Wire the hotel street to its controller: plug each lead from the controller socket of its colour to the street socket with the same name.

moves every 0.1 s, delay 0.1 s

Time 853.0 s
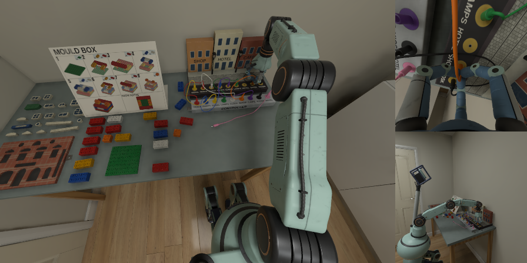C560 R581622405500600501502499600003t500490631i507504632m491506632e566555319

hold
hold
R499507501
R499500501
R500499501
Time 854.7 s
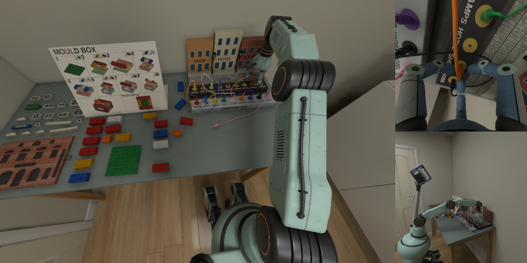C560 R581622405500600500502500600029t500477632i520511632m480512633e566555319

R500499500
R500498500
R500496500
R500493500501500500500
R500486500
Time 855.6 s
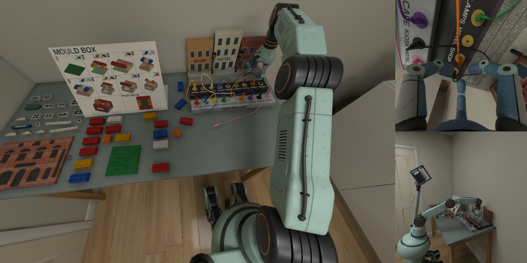C560 R580611405500600503502497600029t500477632i520512632m481512633e566551317

R500486500
R500493500
hold
hold
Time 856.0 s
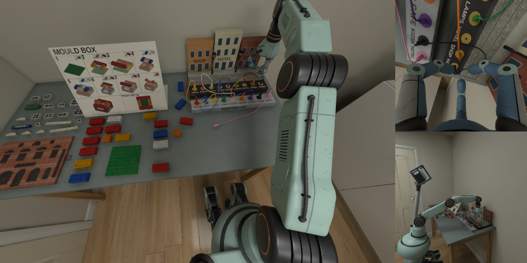C560 R580606405500600504502496600029t500477632i520512632m481512633e566550316

hold
R486500483500512500500m500499500
R472500466500526501500t500505498i494496497m506496497
R466498457500536501500t500503500i497498500m502498500
R467499457499542501500t500506497i492495495m508495495
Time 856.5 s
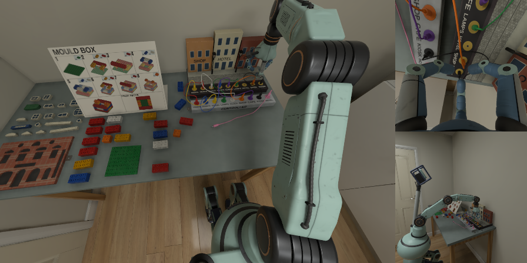C560 R575606398500600505520495598027t500478632i519511632m482511632e561538309

R469500460499543502500t500498501i501501501m499500501
R470500462499545502500t500499502i502501502
R472500464499545502500t500498502m497502503
R473500467499544502500
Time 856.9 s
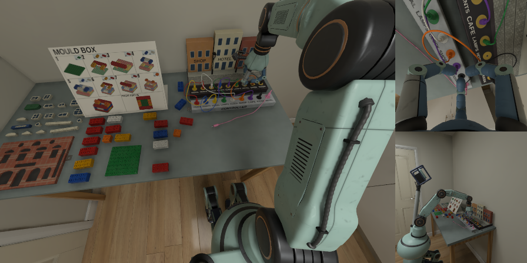C560 R561606380501600504575497566021t500480632i516509631m484509631e555521294

R473500467498545502500
R474500467498545501500
R474500467499545501500
R472500465499546501500
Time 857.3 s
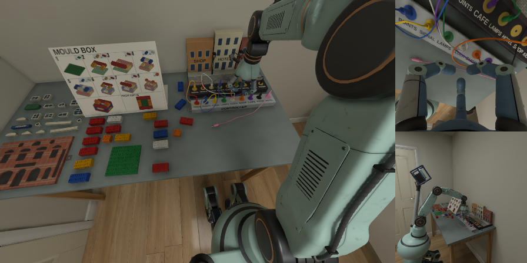C560 R549606366500600502600499506023t500480633i517510633m483510633e551514283

R471502464499545501500
R471505463499544501500
R470516463499544501500
R471527464499540500500
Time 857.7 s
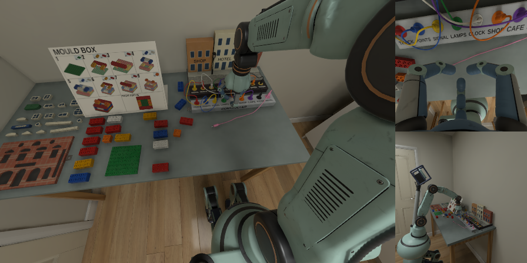C560 R537607350500600502582501443023t500480633i517510633m483510633e549508271

R478530473499528500500
R486526482499516501500
R493520491499508501500
R498513497
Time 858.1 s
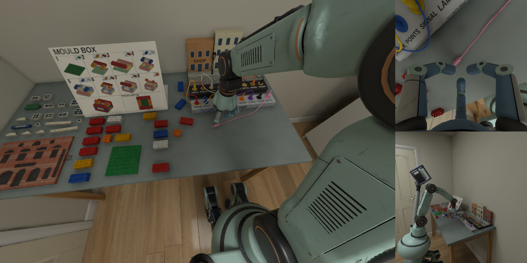C560 R527619338500600501550500413023t500480633i517510633m483510633e547507269

R500508500
R500504500
R500502500
hold
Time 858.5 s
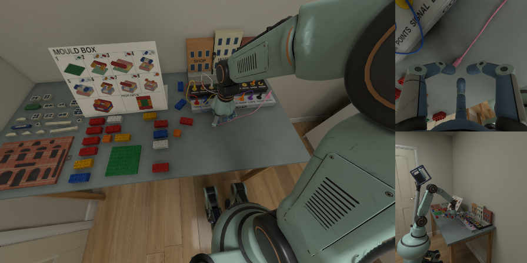C560 R526623337500600500548500412023t500480633i517510633m483510633e547508271

hold
hold
R500507501
R499515501500501500500
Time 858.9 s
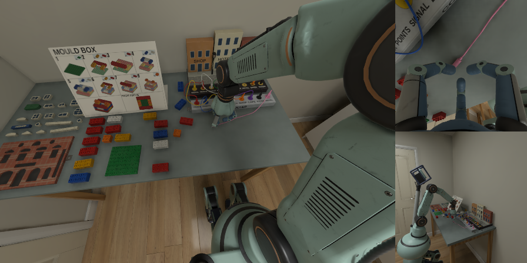C560 R526623337500600500548500412023t500480633i517510633m483510633e547508271

R499520501500502500500
R499519501
R499518500500501500500
R500516500
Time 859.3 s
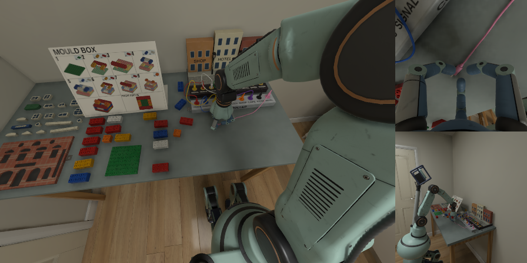C560 R526631338500600500546500411023t500480633i517510633m483510633e545510275

R500514500
R500510500
hold
R500503499
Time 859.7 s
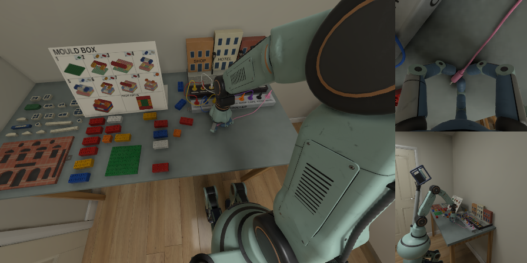C560 R526636338500600500546500411023t500480632i517510632m483510632e544512279

hold
Rm499501501
Rt500505501i496498501m504498501
hold
R500502500
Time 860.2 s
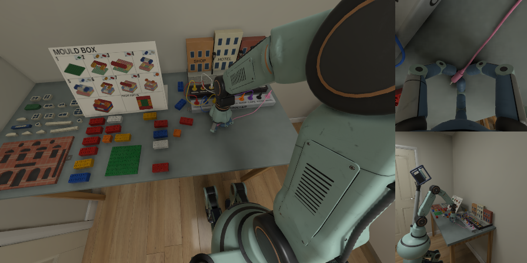C560 R526636338500600500546500411019t500483632i516509632m485509632e544512279

Rt500499500i499500500m501500500
Rt500502499i496498498m504498498
Rt500504497i493496496m506496496
Rt500505497i493496495m507496495
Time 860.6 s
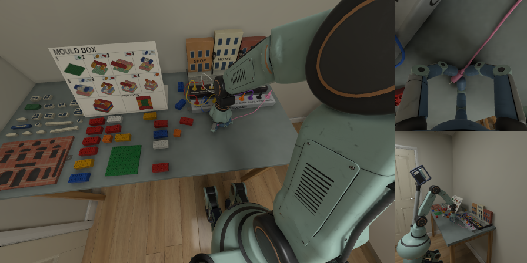C560 R526636338500600500546500411014t500485632i513508632m488508632e544512279

R500498500i495496496
R500493499t500505498i497497498m504496497
R500489500
R500486500
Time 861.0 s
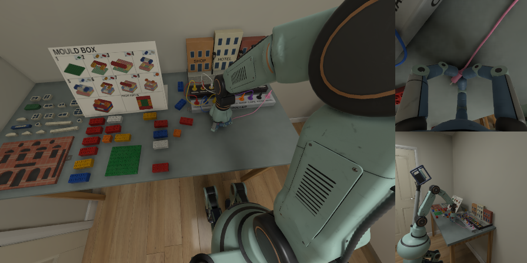C560 R526634338500600500546500411009t500485632i508506629m491508630e545512278

R500484500
R500485500
R500490500
hold
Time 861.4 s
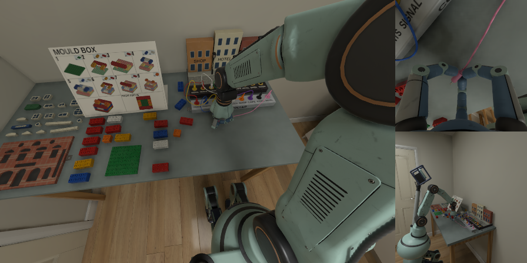C560 R526628338500600500546500411009t500485632i508506630m491508630e546510274

hold
hold
R500483500t500509495i493495495m508493494
R500466501500498500500t500514490i487491488m514489487
R502456502501488504500t500515490i486490487m515488486
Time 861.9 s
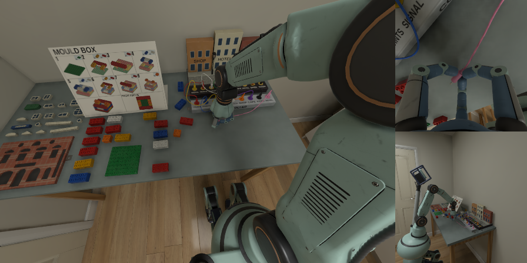C560 R526625337500600500546500411008t500485632i508506629m491508630e546509272

R504456504501478508500t500516489i486489487m515488486
R508463510502473510500t500516490
R511473516504473510500i486488487m514487486
R514483520505473510500
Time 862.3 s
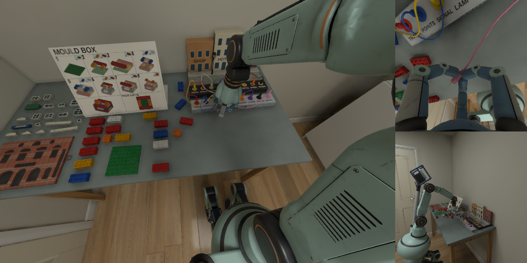C560 R527607340490599501568508427005t500487631i506507629m494508630e550505264

R516489523506472510500
R516494523507472510500
R516496523508472510500
R516497522510472510500t500514491i488489488m512488487
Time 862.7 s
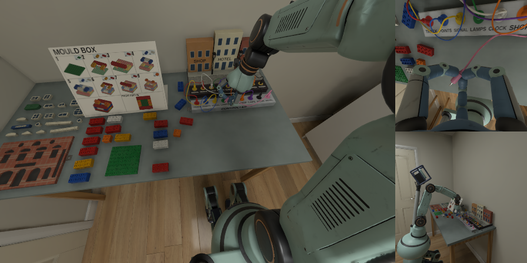C560 R533601349475597502589524461005t500487632i506506630m494508630e551506268

R516498522511473510500t500516489i487488485m514487485
R515498520512474509500
R514498520513474509500
R514498520513475509500t500514490i489488487m512487487
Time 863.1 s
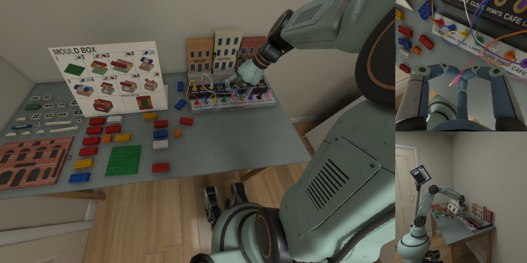C560 R540600358460592504592540503005t500487632i506506630m494507630e555510276

R514499521514475509500t500513491i489489488m511488488
R514499521516475509500t500512492i491490490m509489490
R514499520517477509500t500511493i492490491m508489491
R514499521517477509500
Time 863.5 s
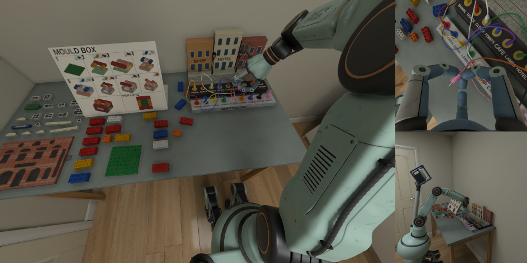C560 R545599367447585505577546545005t500486632i506506630m494507630e560515285

R514499521518478509500
R513499522519478509500i493490491
R513499523520479509500
R512500524520480509500t500513492i492489490m509489490
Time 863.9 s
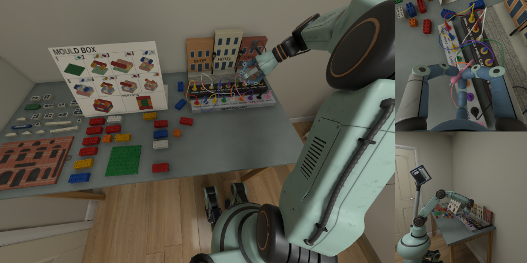C560 R551598377434575506550538578005t500486632i506506630m493507630e566523295

R512500525521481509500t500512493i493490491m508489491
R511500528523482509500t500513491i491489489m510488489
R511502530523483508500t500515490i489488487m512487487
R511506532523484508500t500517488i488487485m513486485
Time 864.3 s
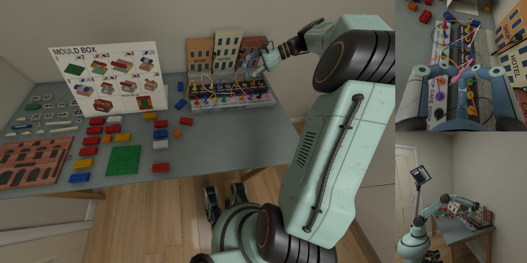C560 R556597388423564507520514597005t500486632i506506630m493507630e574536305

R511513533523485509500
R508529526519488507500
R505543518515492505500
R502543509508496503500t500515490i489488487m511487487
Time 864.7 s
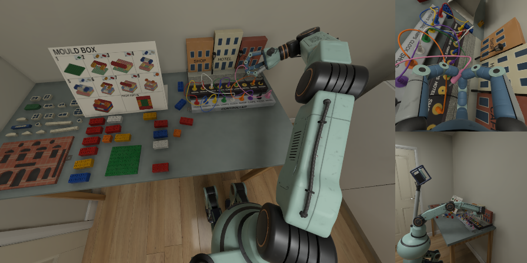C560 R560603400415553507498483599005t500486632i506506630m494507630e581557316

R501535503t500512493i493489492m507489492
R500523500t500513492i490492491m510491490
R500512499500501500500
R500506499
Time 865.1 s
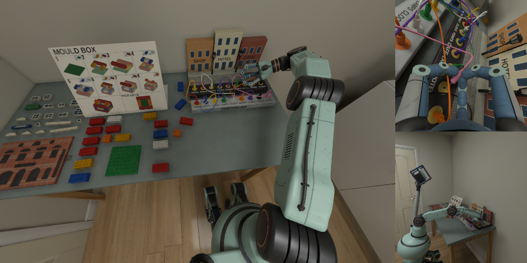C560 R561618403414550507494476597005t500486632i506506630m494507630e583567320

R500502500
hold
hold
hold
R503502499
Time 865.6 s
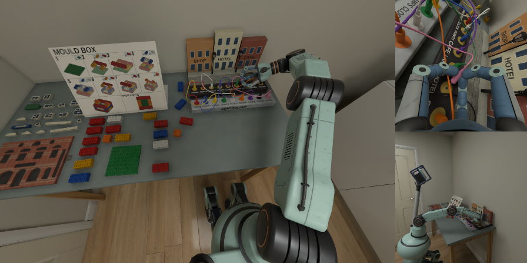C560 R561620403414550508495476597005t500486632i506506630m494507630e583567320

R505503499
R504503500
R501503501
R499503501
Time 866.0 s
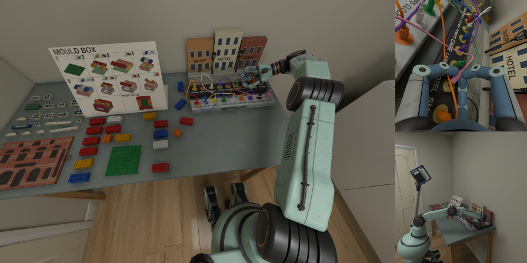C560 R562621402414550508495476597005t500486632i506506630m494507630e584568320

R499502501
R501502500
R502503500
hold
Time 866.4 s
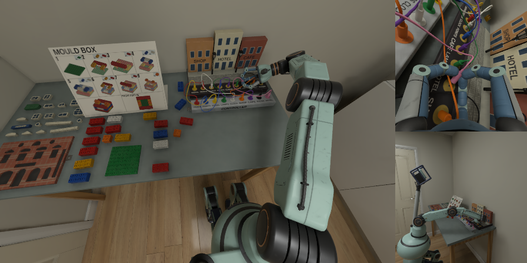C560 R562622403414550508495476597005t500486632i506506630m494507630e584569320

hold
hold
R503501501499501499500t500512493i491492492m509491491
R506501502497502498500t500511494i493493494m508492493
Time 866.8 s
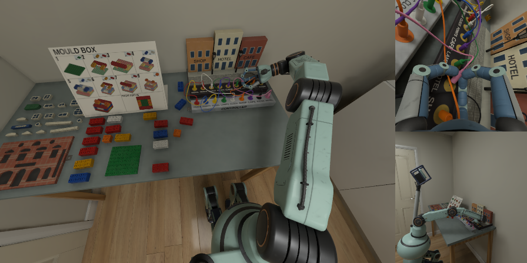C560 R562622403414550508495476597005t500486632i506506630m494508630e584570320

R508501502495502497500m507492493
R509502502495503496500m508491492
R509503501495503494500t500512493i491492493
R510503501494503492500
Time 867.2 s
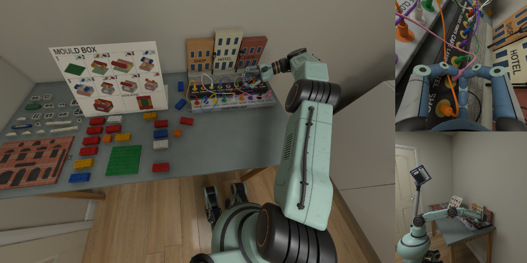C560 R565622404417555508498483598006t500486633i508507631m495508631e585571320

R509504501495503490500
R507504501496503488500
R503503501497502488500
R501503501498500488500
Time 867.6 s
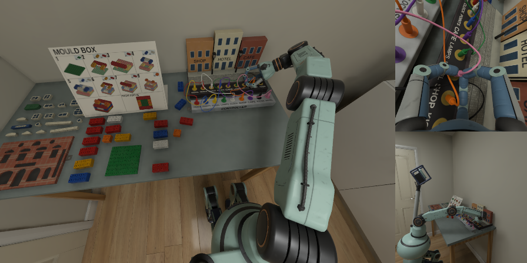C560 R568622404426567507500489599006t500486634i507507631m495509631e583567320

R501504500499499490500t500512493i492493494m506490493
R500504500500500492500
R500504500500500495500
R501504501
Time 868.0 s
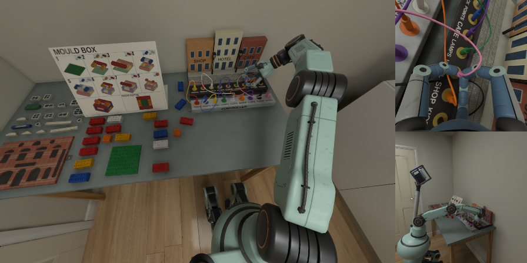C560 R568623404435576506499490600006t500486634i507506631m496509631e580563319

R501504501499500499500
hold
hold
R501503500t500512492m506491493
R500501500t500508494i496495496m502493496
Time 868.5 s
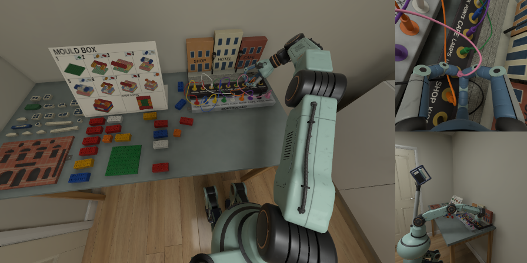C560 R568623404436577506498491600006t500486634i507506631m496509631e580562319

R500501500500500496500t500502497i502499500m495497500
R500500500499500491500t500498498i507502502m490500501
R498499500498500481500t500497499i508503503m489500502
R497496500497500472500t500498499i508503503m491501502
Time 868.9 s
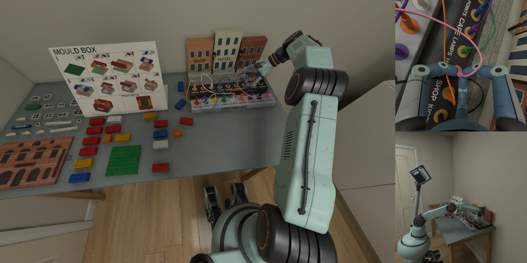C560 R568623404443582505498492600012t500484633i511507631m490508632e578560319

R496493499497499465500i504502501m496501501
R497493499497499464500i501500500m499500500
R498493500498500472500
R499494501499500481500
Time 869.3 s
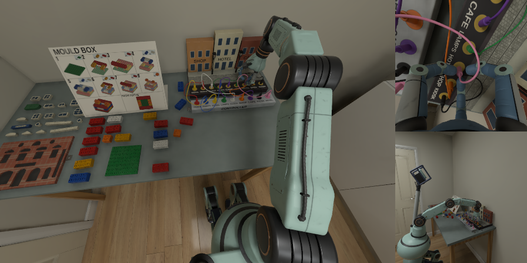C560 R568621403487599501495498600020t500483632i516509633m484509633e565551317

R499496501499500490500m501500500
Ri499500500
hold
hold
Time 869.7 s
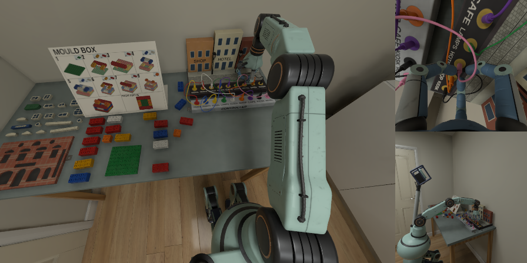C560 R568620403500600500495500600019t500482632i515509633m485509633e560550317

Rt500505500i495497500m504497500
hold
R501500500i495497500m505497500
Rt500504500i495497499m505497499
Rt500504500i495497499m505497499
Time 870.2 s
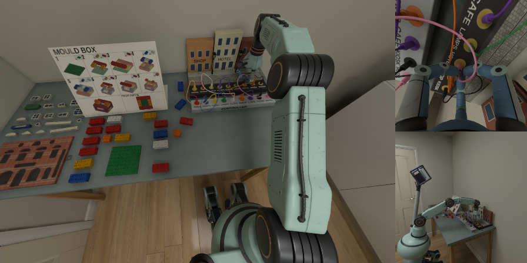C560 R568620403500600500495500600009t500487632i511506633m489506633e560550317

Rt500504500i495497500m505498500
Rt500499500i496497500m502499500
Ri496497500m499500500
Rt500501499i499500499m501499499
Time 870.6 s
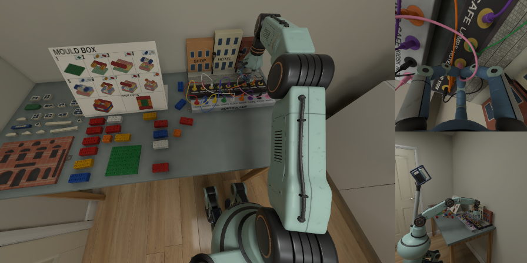C560 R569620403500600500495500600001t500490633i506503633m492505633e560550317

Rt500505497i495498495m506497495
R500501500t500506497i495497495m507496495
Ri495497496
R500502501i494497495m507496495
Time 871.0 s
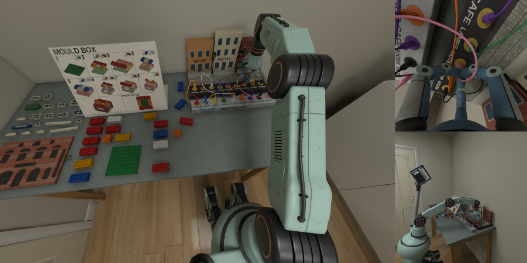C560 R569620403500600500495500600001t500490632i505503632m492505633e560550317

R500504501t500506497i493496495m508495495
R500506500t500506496i493496494m509495494
R500510500t500507496i492495493m510494493
R500514500i491495493
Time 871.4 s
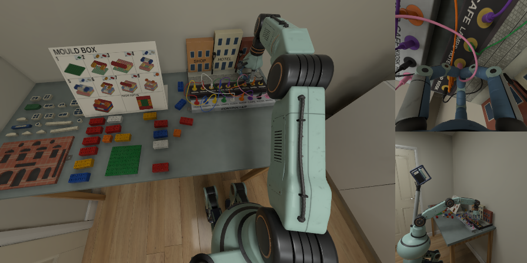C560 R569620404500600500495500600001t500490632i505503632m492505633e560551318

R500517500t500508496m511493492
R501517501t500508495i490494492
R501516501t500509495i489494492m512492491
R501516501
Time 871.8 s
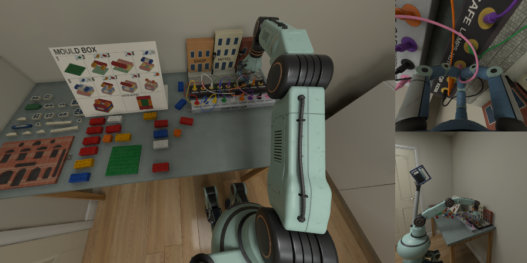C560 R569622404500600501495499600002t500489632i506503632m492505632e560551318

Rt500510494i487493490m514492490
hold
Rt500512494i486492489m515491489
hold
R501514501t500513493i485491488m516490488
R501507501
R502500501t500514492i484491486m517489486
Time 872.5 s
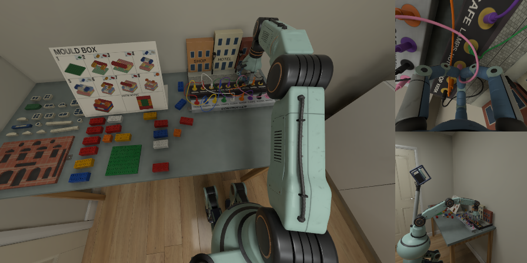C560 R568622404500600501495499600002t500489631i506503632m492505632e560551318

R502499501
Rt500514490i483490484m518489484
Rt500515489i482490483m519488482
hold
Ri482489482
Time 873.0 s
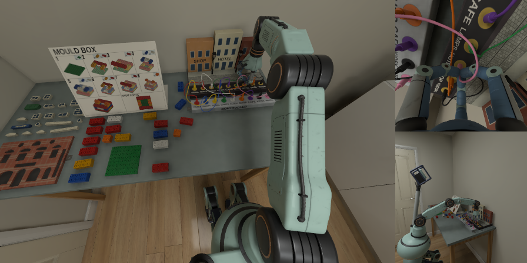C560 R569622403500600500495500600001t500490633i505503632m492505633e560551318

Rt500509492i489493488m513492487
Rt500497497i503502496m499500495
Rt500489500i513508500m489505499
Rt500487501i515509501m487507500
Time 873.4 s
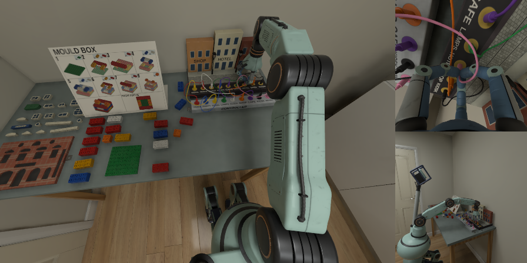C560 R569622403500600500495500600003t500488631i506503630m492505630e560551318

Rm488506503
Rt500496500i506503501m495503501
Ri502501501m499501501
hold
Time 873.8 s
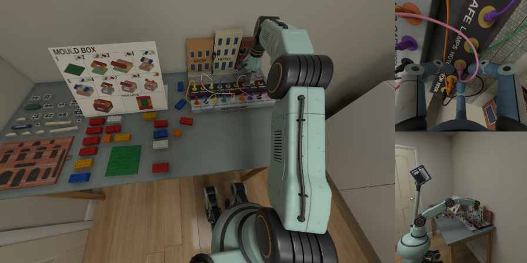C560 R569622404500600500495500600030t500477632i520512633m480512633e560551318

R499499500
hold
R500496500
R501492500
R500486500
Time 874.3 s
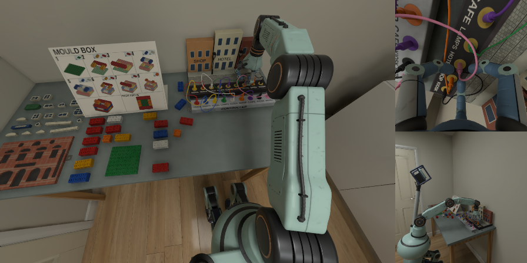C560 R569621404500600500495500600030t500477632i520512633m480512633e560551317

R500480500
R500474500
R500472500
R500477500
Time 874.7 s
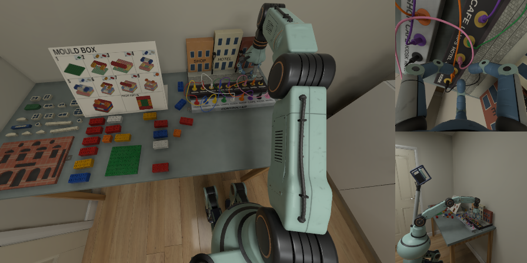C560 R569611404500600500495500600030t500477632i520512633m480512633e560550317

R500486500
R500493500
hold
hold
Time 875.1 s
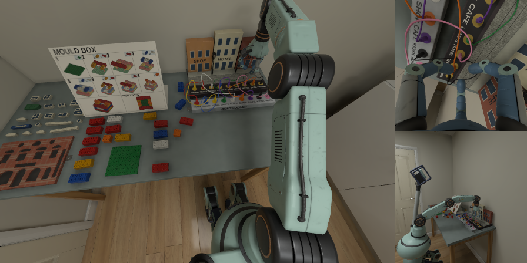C560 R569606403500600500495500600030t500477632i520512633m480512633e560550317

hold
R499482499502491500500t500490502i510506503m490506503
R497464497503482500500t500486509i520512514m479512514
R492460489504476500500t500478514i520512513m479512513
R486467482505473500500
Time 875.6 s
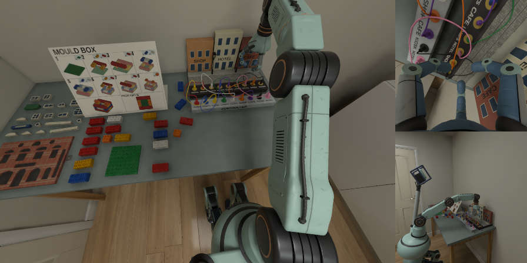C560 R568598403500600502482498598049t500469636i529517638m472517638e560548316

R482472477505472499500
R482477476505472498500t500497501
R482479476505471498500
R481479475505471497500t500498499
